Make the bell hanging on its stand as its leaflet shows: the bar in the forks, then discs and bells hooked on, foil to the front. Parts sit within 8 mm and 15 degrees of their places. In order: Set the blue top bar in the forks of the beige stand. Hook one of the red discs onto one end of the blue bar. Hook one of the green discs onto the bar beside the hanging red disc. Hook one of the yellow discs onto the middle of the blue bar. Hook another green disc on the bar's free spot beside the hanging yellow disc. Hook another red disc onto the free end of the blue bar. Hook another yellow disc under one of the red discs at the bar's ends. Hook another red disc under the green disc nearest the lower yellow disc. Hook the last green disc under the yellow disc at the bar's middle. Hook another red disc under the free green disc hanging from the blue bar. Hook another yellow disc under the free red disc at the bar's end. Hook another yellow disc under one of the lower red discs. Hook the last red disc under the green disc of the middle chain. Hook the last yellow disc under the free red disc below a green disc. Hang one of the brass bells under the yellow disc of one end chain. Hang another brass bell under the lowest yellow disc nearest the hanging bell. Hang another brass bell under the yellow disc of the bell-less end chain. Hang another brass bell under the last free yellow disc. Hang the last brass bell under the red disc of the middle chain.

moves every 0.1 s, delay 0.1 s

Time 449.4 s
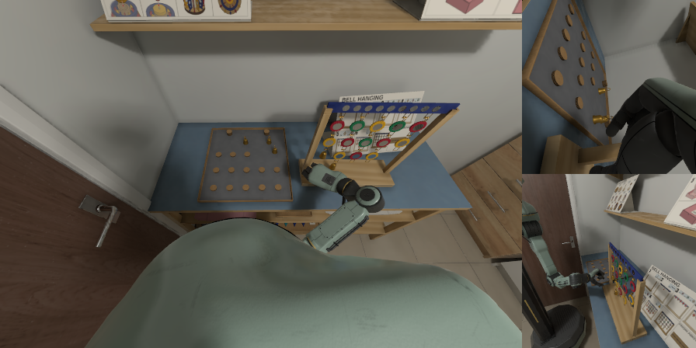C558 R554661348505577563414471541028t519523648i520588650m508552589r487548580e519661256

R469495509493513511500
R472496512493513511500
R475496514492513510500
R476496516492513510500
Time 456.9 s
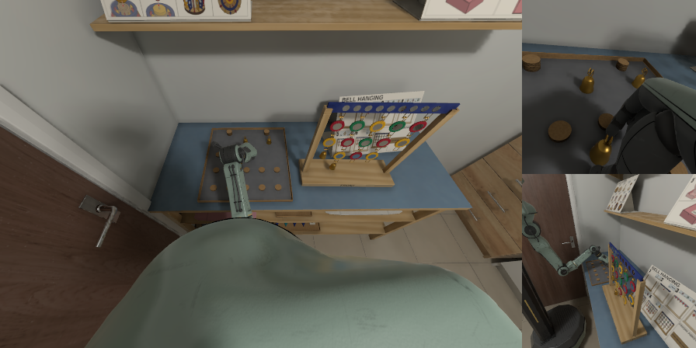C558 R476679383477596517564502577028t519524648i520589650m508552589r487548579e490659270

R517482487499495500500
R528483480498490501500
R528482479498486503500
R521480485499483504500
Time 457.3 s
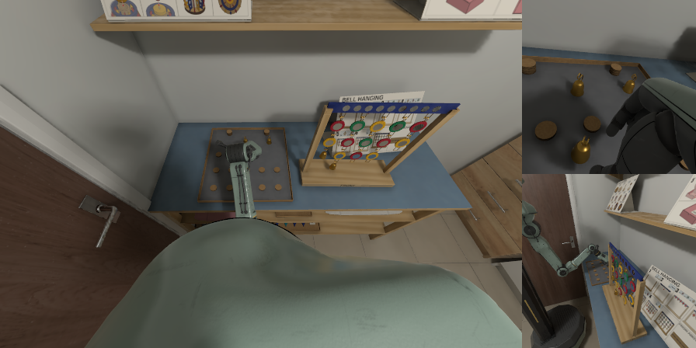C558 R486670376473595513553504585028t519524648i520589650m508552589r487548579e495661268

R511482495498481505500
R502485504497481505500
R497489511497482505500
R495492514497482505500
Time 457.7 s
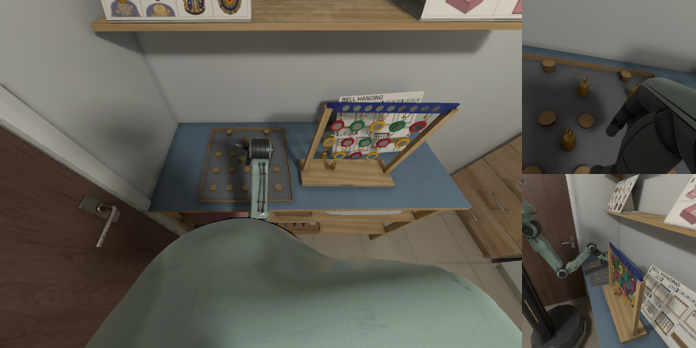C558 R488663376464593501526510596028t519524648i520589650m508552589r487548579e500658275

R494494513498482505500
R494496512498482505500
R495497509499482505500
R495497506500482505500
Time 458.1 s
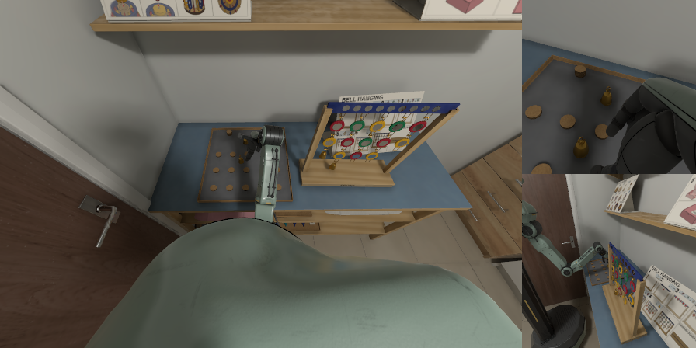C558 R485662380460591488501513599028t519524648i520589650m508552589r487548579e504653286

R495495503501483506500
R494492502502483506500
R493491502502482505500
R491492504501482505500
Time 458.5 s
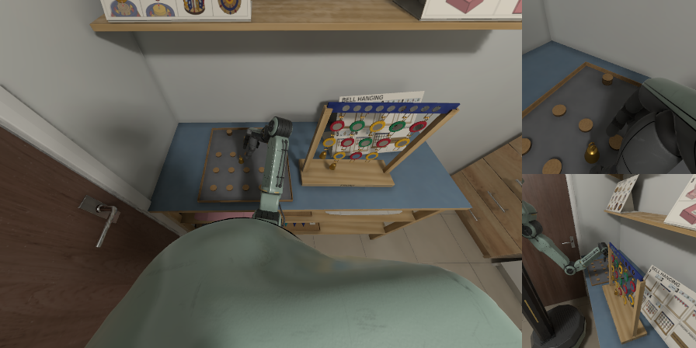C558 R482659381457588478473511596028t519524648i520589650m508552589r487548579e507649293

R492496508499483506500
R494501512498483507500
R497506514498485507500
R500510515498487507500
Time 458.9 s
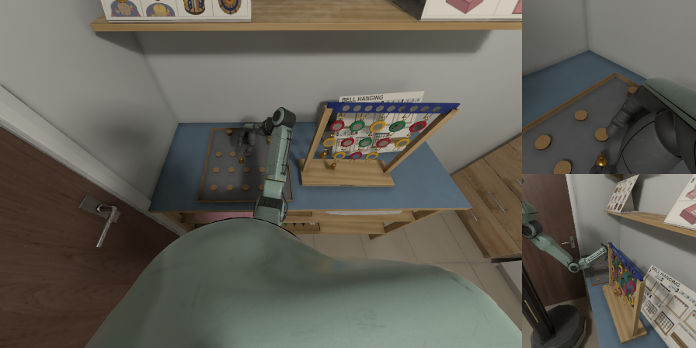C558 R479658384457583465447508585028t519524648i520589650m508552589r487548579e509641303

R502514513498489507500
R504518511499491507500
R505521508500493507500
R504519505501495506500
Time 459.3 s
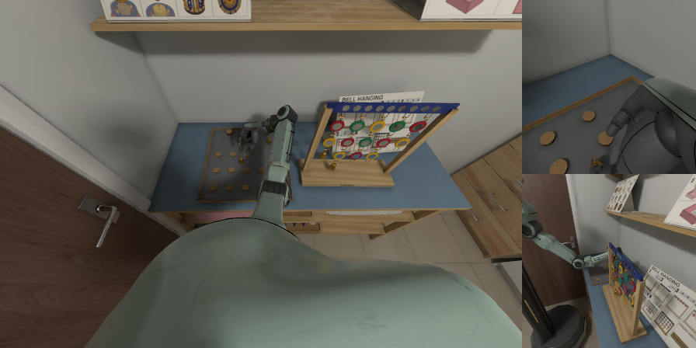C558 R480664389455577455433504574028t519524648i520589650m508552589r487548579e513632312

R503514502501497503500
hold
R500501500500501500500
hold
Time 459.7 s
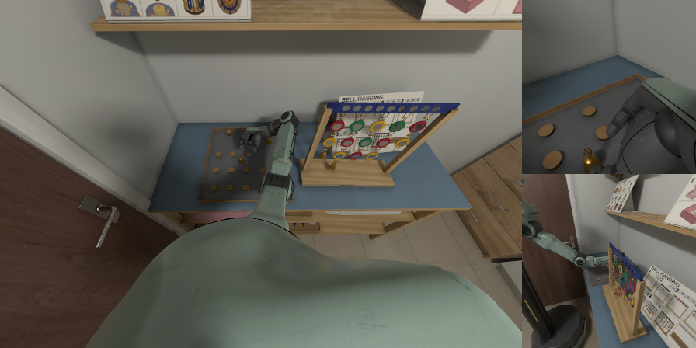C558 R481669390453575454430500572028t519524648i520589650m508552589r487548579e514631314

hold
R495511496501496500500t500502500i500497500
R489522492501492500500t500504500i500495500
R488523490i500495500
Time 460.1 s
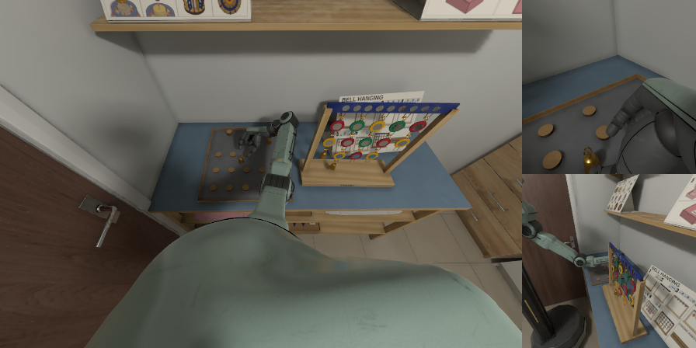C558 R479673389454575453428500569026t519525648i520588650m508552589r487548579e512630314

R490519491500498500500t500504500i500495500
R494514493i500495500
R497508496t500503500i500495500
Rt500503500i501495500
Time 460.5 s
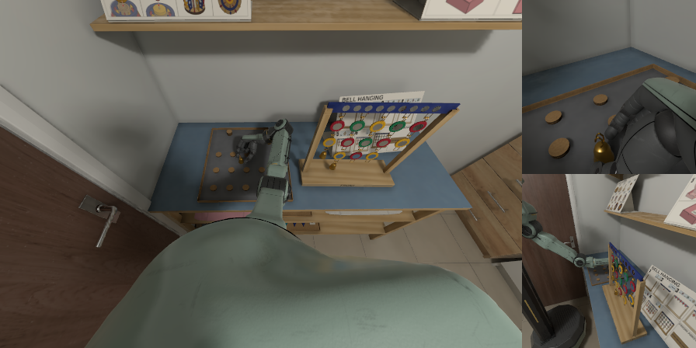C558 R476680386456575451425500566019t519529648i520582650m508552589r487548579e511633312

Rt500503500i501495500
R500500500t500503500i501495500
Rt500503500i500495500
Rt500503500i500495500
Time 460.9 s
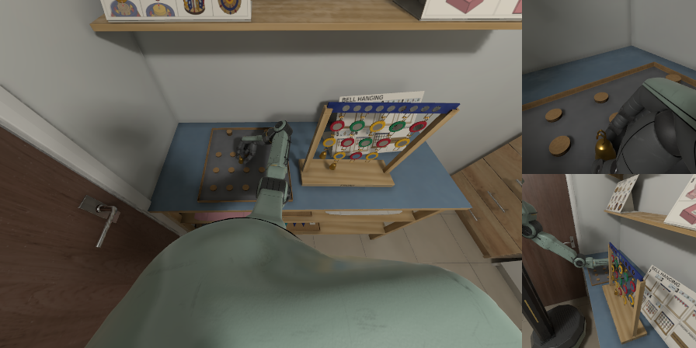C558 R476681385456575451425500566013t520532648i521576650m508552589r487548579e511633312

Rt500504500i500495500
R500498500t499500500i500498499
R500489500500501500500t500504499i501495498m500500499r500500499
R500480499500502499500t501509498i502491497m500500496r500500497
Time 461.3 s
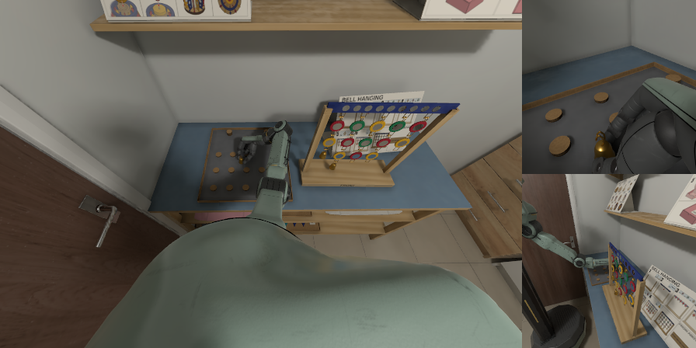C558 R476679385456575451426500567011t519533649i521573650m508552590r487548579e511634311

R502481495500506498500t502512497i502490497r500500496
R504487490499510497500m500500496
R506491486499513497500t501511497i501490497m500500496r500500497
R507492483500514497500m500500496r500500497
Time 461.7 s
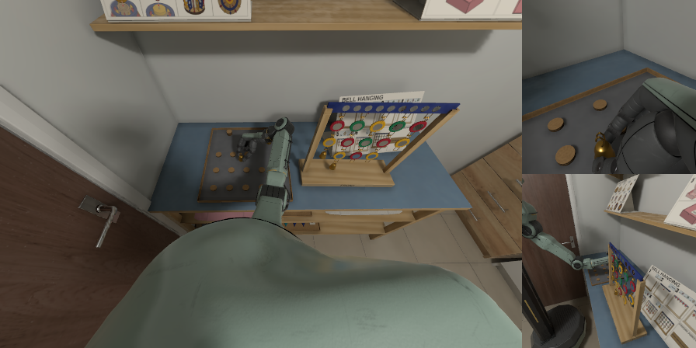C558 R477673383454577456434503575009t519535648i522572650m508552585r487548575e510642302

R508492481500515497500i501489497m500500496r500500497
R511492478500516498500m500500496r500501497
R514491474501516498500t502510498m500500496r500501497
R517491472501516498500
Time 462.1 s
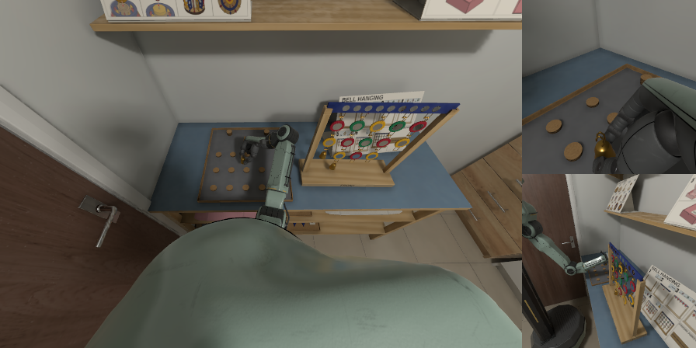C558 R481669374448580470454504589009t519535648i521572650m508553580r487549572e509653285

R521491471501517498500m500501497r500501497
R525492472501518498500
R528492473500518499500
R531492474500518499500t502511497m500501499r500502499
